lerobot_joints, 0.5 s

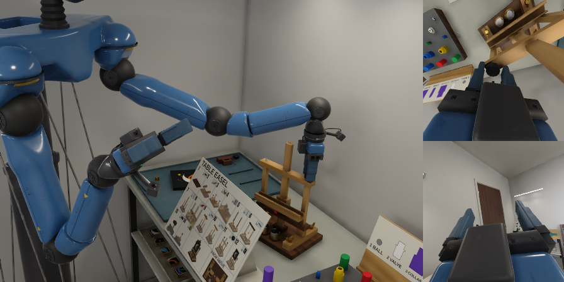R joints 8 10 144 -1 -28 0, 527 -278 612, 80 -11 59, -14 -99 0, 94. L joints 10 64 47 0 -110 -168, 721 329 283, 0 0 -100, -37 93 0, 39. Torso joints 677. Base. Camera 892 -984 943, -34 85 -40, 92 38 3
{"right_j1.pos": 7.9, "right_j2.pos": 10.2, "right_j3.pos": 144.2, "right_j4.pos": -0.5, "right_j5.pos": -28.2, "right_j6.pos": 0.2, "right_grip.pos": 100, "left_j1.pos": 10.1, "left_j2.pos": 63.6, "left_j3.pos": 46.6, "left_j4.pos": 0.2, "left_j5.pos": -110.3, "left_j6.pos": -168.1, "left_grip.pos": 42, "t1.pos": 676.7, "forward.pos": 0.0, "left.pos": 0.0, "turn_left.pos": 0.0}

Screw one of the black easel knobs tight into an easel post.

{"right_j1.pos": 7.8, "right_j2.pos": 10.2, "right_j3.pos": 144.2, "right_j4.pos": -0.6, "right_j5.pos": -28.2, "right_j6.pos": 0.2, "right_grip.pos": 100, "left_j1.pos": 10.1, "left_j2.pos": 63.6, "left_j3.pos": 46.7, "left_j4.pos": 0.3, "left_j5.pos": -110.4, "left_j6.pos": -139.3, "left_grip.pos": 42, "t1.pos": 676.7, "forward.pos": 0.0, "left.pos": -0.1, "turn_left.pos": 0.0}
